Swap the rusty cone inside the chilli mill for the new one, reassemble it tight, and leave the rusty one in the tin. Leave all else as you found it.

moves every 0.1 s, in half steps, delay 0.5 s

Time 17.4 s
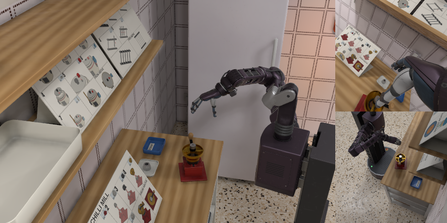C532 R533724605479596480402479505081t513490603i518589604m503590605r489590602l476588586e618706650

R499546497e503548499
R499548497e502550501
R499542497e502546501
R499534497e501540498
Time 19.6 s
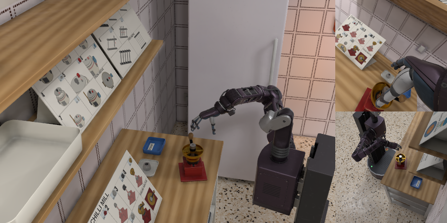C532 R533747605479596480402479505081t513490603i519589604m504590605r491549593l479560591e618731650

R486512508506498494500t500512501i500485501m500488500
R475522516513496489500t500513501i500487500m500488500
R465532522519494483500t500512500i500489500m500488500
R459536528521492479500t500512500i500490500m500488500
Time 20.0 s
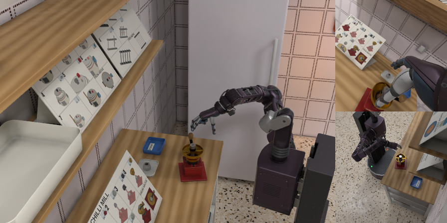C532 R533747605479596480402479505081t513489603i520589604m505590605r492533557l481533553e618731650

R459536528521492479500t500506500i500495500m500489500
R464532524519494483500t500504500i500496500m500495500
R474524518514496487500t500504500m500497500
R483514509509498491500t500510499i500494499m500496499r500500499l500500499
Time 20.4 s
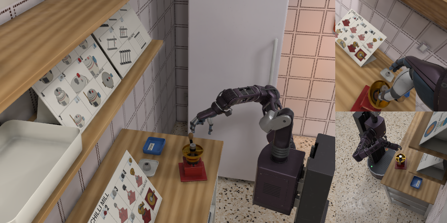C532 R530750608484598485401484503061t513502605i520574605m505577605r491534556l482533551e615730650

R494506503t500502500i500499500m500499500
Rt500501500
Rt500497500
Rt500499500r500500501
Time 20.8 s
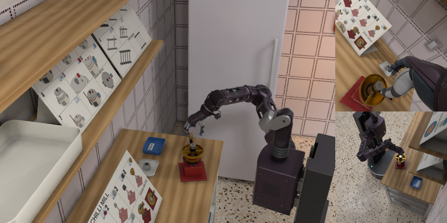C532 R523757614497600497400497497043t513511605i520566605m505566605r491534556l482533551e605729649

R499500497
hold
hold
R500498496
hold
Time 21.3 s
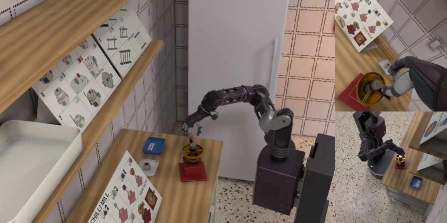C532 R521758615500600500400500496037t513514604i520564605m505564605r491534555l482533550e602728648

hold
R499500497
hold
R499502497
R500518496
R502538497
R502556497
R501564498
R501556498e506518506
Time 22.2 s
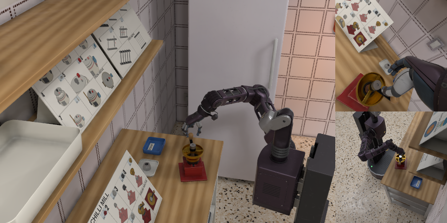C532 R521758615500600500400500496037t513514604i520564605m505564605r491534556l482533550e602728648

R501542498
R502522497
R500510496
R499502497
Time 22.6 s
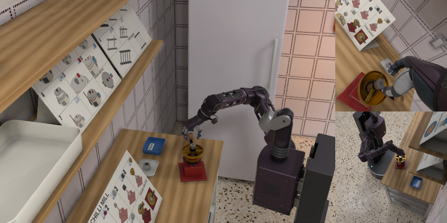C532 R521765615500600500400500496037t513514604i520564605m505564605r491534556l482533550e602731649

hold
hold
hold
hold
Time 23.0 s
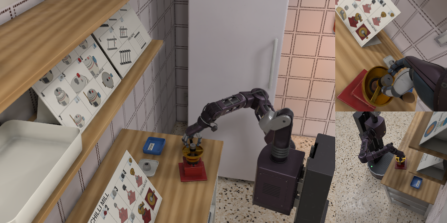C532 R522774615500600500400500496037t513514604i520564605m505564605r491534556l482533550e603734650

R501498498
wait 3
Rt500505500i500495500m500495500
hold
Rt500505500i500495500m500495500
Rt500504500i500495500m500495500
Rt500499500i500495500m500495500
Ri500495500m500495500
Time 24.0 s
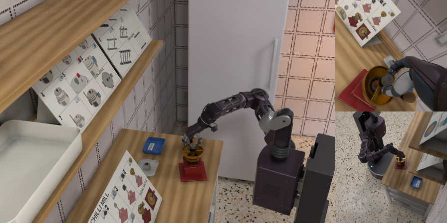C532 R522774615500600500400500496037t513514604i520564605m505564605r491534556l482533550e603734650

Ri500494500m500495500
Rt500501500i500499500m500499500
R502498497t501510498i499495498m500496498r500500499
Rt502520495i499491497m499492496r500500497l500500498
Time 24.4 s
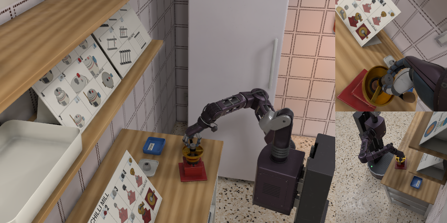C532 R522774615500600500400500496027t513519605i520558605m505559605r491534556l482533550e603734650

Rt502526492i498487495m499488494l501500498
Rt502524492
R501498498500492500500t503524492i498486495m500487495r500500498l501501498
R501498498500472500500r500500498
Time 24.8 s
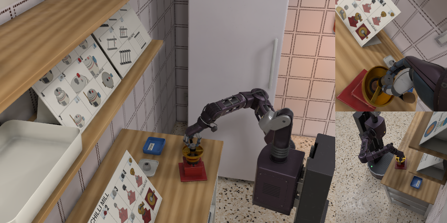C532 R521774615500600500400500496025t513517605i520555606m505555606r491534556l482533550e603734650

R501498498502458501500t503517496i499489497m500491497r500500498l500500498
R502498497502450501500i498490497r500500498l500500498
R502498497500450500500t501519494i498488496m500491496r500500498
R502498497500450500500t500517495i498489496m500492496r500500498l500500498
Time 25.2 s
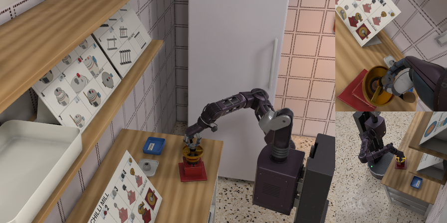C532 R522774615500600500400500496020t511521604i520554605m505554605r492534553l482533548e603734650

R502498497500450500500t500519494i498488496m500490496r500501498l500501498
R502498497500448500500t500518495m500491496
R502498497500448500500t501520494i498487496m499489496
R502498497500448500500t500516495i498489496m500491496r500501499l500501499e477506496
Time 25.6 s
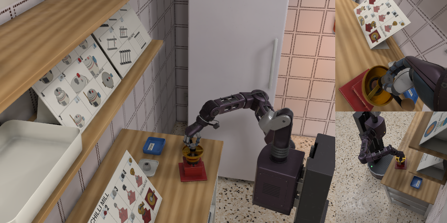C532 R521774615500600500405500468020t514521604i520555605m505553605r492534551l482533545e604737651

R502500497500448500500
R501498498500450500500
R501498498500458500500t500519494i499488496m499490496r500501499
Rt500517495i499489497m499492496
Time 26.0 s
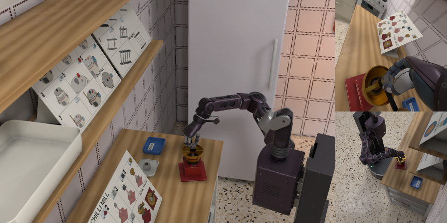C532 R521774615500600500422500438020t513521604i520555605m505554605r492534548l482534543e601739651

R503498499502492501500m499492497
Rm500492497
Rt500518494i498487496m500490496
Rt500516496i498489497m500492497
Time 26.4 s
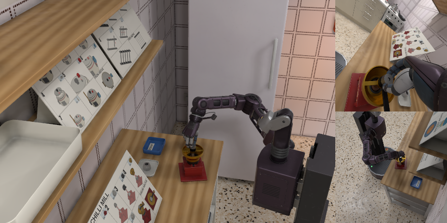C532 R521774615500600500448500415021t513521604i519555605m506553605r492535548l482535543e595741650

Rt500506499i499496499m500497499
Rt500499500i500501500m500501500
Rt500497500i500503500m500503500
Rt500495500i500505500m500505500
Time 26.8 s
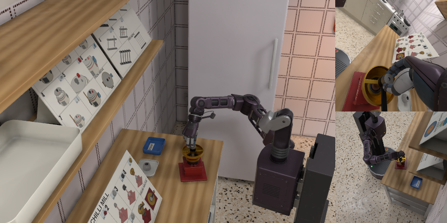C532 R521774615500600500454500411020t513521604i520555605m505554605r492536547l482535543e593742649

Rt500490500i500510499m500511499r500498502l500499501
R500500496t500494500m500511499r500498505l500498505
Ri500505500m500506500r500499504l500499503
Rr500500503l501499505
Rr500500502
Rl501499503
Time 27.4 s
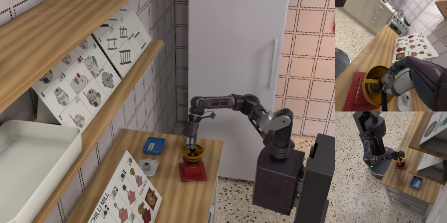C532 R522774615500600500454500411029t512517604i520559606m505558606r492536547l482535543e593742649

Rr500500502
R501498498499502502500l500500501
R501500498496510503500r500500502l500500501
R503500499494522506500
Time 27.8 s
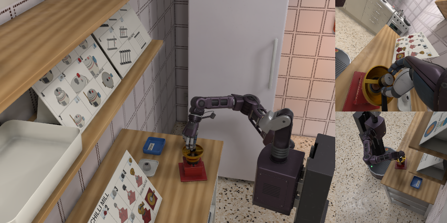C532 R522774615500600500454500411041t512512604i520566606m505566605r492534552l482533547e593742649

R504502500492528507500
R504502500491530509500r500500501
R503502499491530509500
R503502499491530509500e540500506
R503502499491530509500
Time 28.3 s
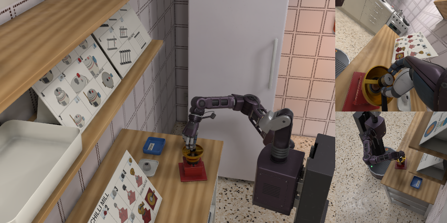C532 R522774615499600499452499413041t512512604i520566606m505566605r492534554l482533550e594742650

R504500500491530509500
R504500500491530509500
R505502498491530509500
R517502494494520506500
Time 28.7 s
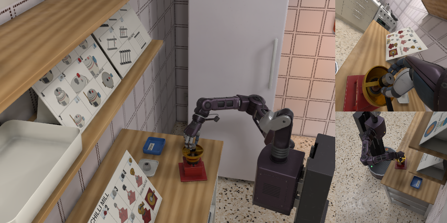C532 R522774615493600494435491424041t512512604i520566606m505566605r492534555l482533550e601744651

R533500486
R539498487
R539498496m501498499
R534500510m501493499
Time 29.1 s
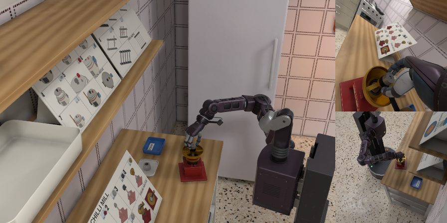C532 R522775616486598490422483440041t512512604i520566606m505566605r492534555l482533550e609744652

R526500524m500490498
R510500535m499487498
R495500543m497485498
R478500543m496485498
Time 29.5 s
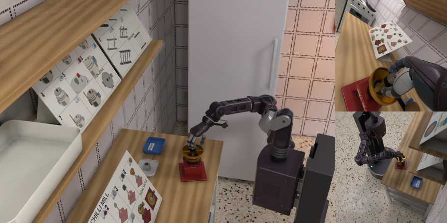C532 R527775614482598489417479448044t512512604i520566606m505571606r492534555l482533550e616745652

R468504542m494486498
R456506533m494490498
R456504510m497501500
R465502485i500506500m499507501
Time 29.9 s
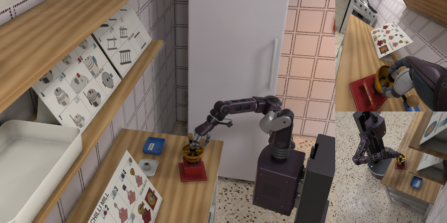C532 R532775616483598488418479447045t512512604i520566606m510573606r492534555l482533550e621746652

R475502468i500508500m500508502e473486499
R491502458i501511500e485488498
R505500455i502511501
R512498466i503506500
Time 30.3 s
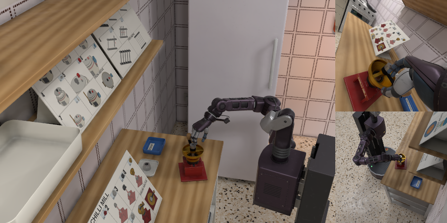C532 R528775624482598488418478447034t512512604i520561605m506558604r492534555l482533550e618747653

Ri502500501
Ri500497500
Ri500495500
Rm501498500
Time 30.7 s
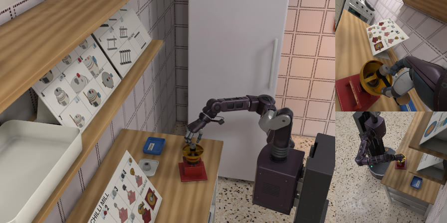C532 R523775621482598488417479448040t513513604i517565605m505565605r492534555l482533550e613745653

R507498492i500496500
R515498485500498500500
R526496482i499496500m501498499
R536496485m501496499
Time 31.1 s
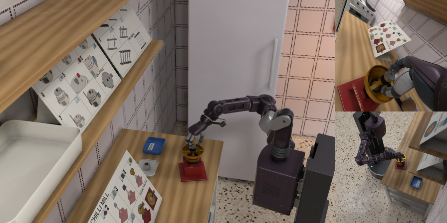C532 R524775617482598488417479448043t512512604i520570605m505567606r492534555l482533550e613744652

R538498498i500499500m501493498
R531498515i500501500m500489498
R518498529m499487497
R502498538i500501500m498486497
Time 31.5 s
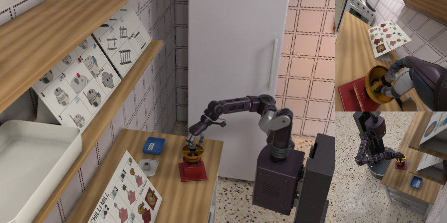C532 R525775616482598488417479448043t512512604i520567605m505569606r492534555l482533550e614745652

R487500541m497488497
R474502538m497495499
R470500525m498503501
R465498513m499506502
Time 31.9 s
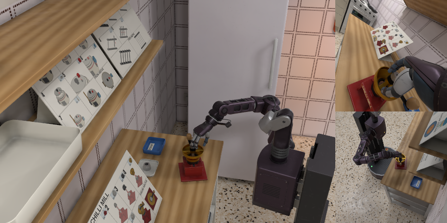C532 R531775615483598488418479447044t512512604i520564605m508573606r492534555l482533550e620746652

R465500497i500505500m500507502
R469500483
R478502470i501509501
R493502459i501511501
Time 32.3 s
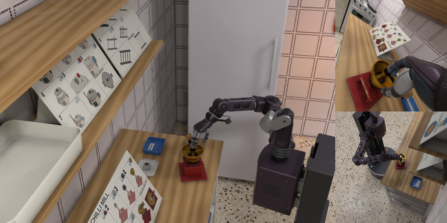C532 R531775622483598488418479447035t512512604i520563605m506558603r492534555l482533550e620746652

R509500455i502511501
R523498455e516492500
R529496468i502500500
R531498481500498500500i500496500
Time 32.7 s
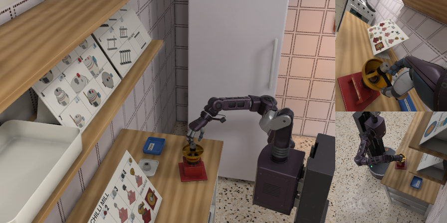C532 R525774624482598488418479447037t513513604i519559604m505565605r492534555l482533550e614746653

R535498494i500495500m501495499
R534498510m501492499
R526498524m500489499
R510500535m498487498
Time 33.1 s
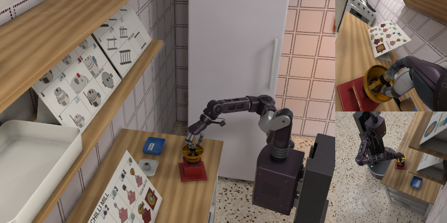C532 R525775616483598489418479447044t513513604i520571605m505568605r492534555l482533550e614745653

R493500542m497486498
R478502543m495488498
R468504533
R465500517m499503501
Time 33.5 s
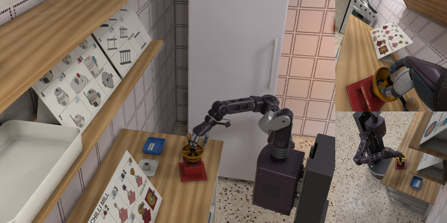C532 R530774614483598488418479446045t512512604i520567605m507574606r492534555l482533550e619745652

R465498501m500506501
R466500488i499506500m500507501
R473500474i500508501
R487502461i501511501
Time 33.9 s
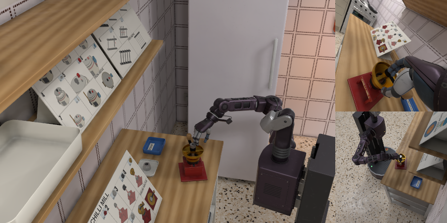C532 R531774622482598488418479446037t512512604i521565605m506560604r492534555l482533550e621746652

R504500456i502512501
R518498455i502509500
R528496465i502502500e519494499
R531498476i501497500e526492498
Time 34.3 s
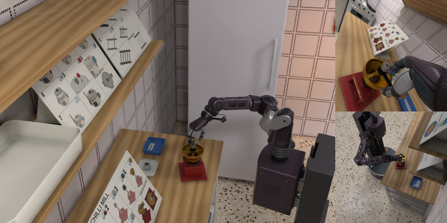C532 R525774624482598488418479447036t513513604i519558604m505564605r492534555l482533550e615746653

R534500489i500495500m501495499e530498499
R535498503i500495500m501492499
R529500518m501489499
R517500532m499487498
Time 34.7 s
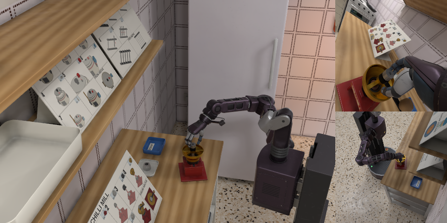C532 R524774617483598488418479447043t513513604i520571605m505566605r492534555l482533550e613745653

R500500541i500499500m498486498
R483500543m497488497
R471502536m497495499
R466500520m499502501
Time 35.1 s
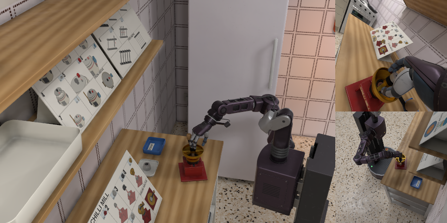C532 R530774614483598488418479446046t512512604i520567605m506574606r492534555l482533550e618744652

R467500507m499506501
R465500492i500505500m500506501
R470500479i500508501m500504501
R483500465i500510501
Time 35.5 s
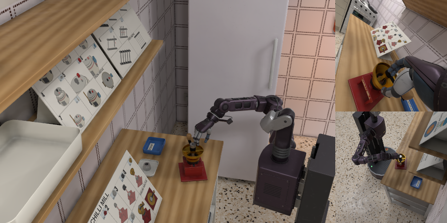C532 R532774621482598488418479446038t512512604i520566605m506560604r492534555l482533550e621746652

R496500457i501513501
R512500454i502511501
R525498459
R531498474i502498500
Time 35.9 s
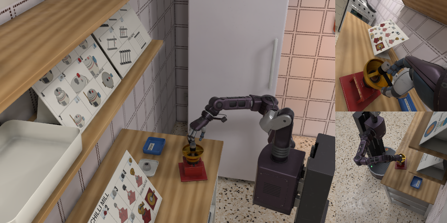C532 R526774624482598488418479447036t513513604i519558604m505564605r492534555l482533550e615745653

R533498486i501495500
R535498499i500494500m501494499
R531498515m500492498
R518500529m499490498
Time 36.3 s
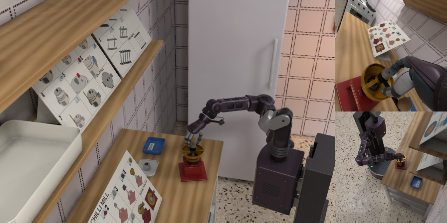C532 R524774618483598488418479447043t513513604i519571605m505566605r492534555l482533550e613744653

R502500538m498491498
R486502538m498495499
R476502530m498499500
R472500521m498501501e481494501
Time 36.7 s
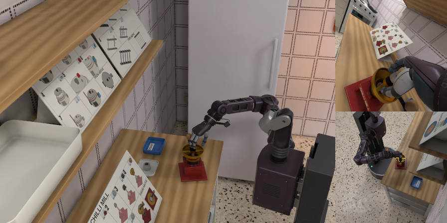C532 R530774614483598488418479446045t512512604i520568606m507572606r492534555l482533550e618745652

R470500513i500503500m499503501e477492501
R465500501i500505500m500504501e472492501
R465502492i500507500
R472500496i501508500m501502500
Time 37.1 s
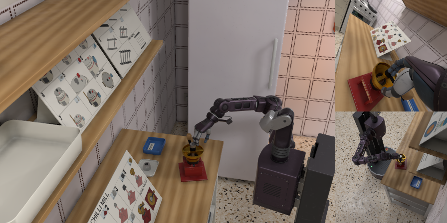C532 R532774621482598488418479447038t512512604i520566606m506561604r492534555l482533550e621746652

R480500496i501506500
R484498480i501501500
R492498461i500498500
R505498455
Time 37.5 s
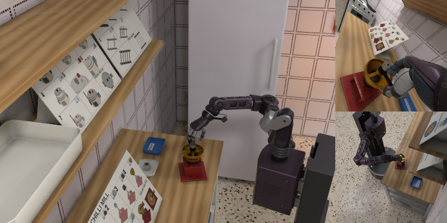C532 R526774624482598488418479447037t512513604i519561605m504564605r492534555l482533550e616745653

R512498461505500496500
R506496476510500487500i500499500
R496494486514500478500
R491494491516500475500
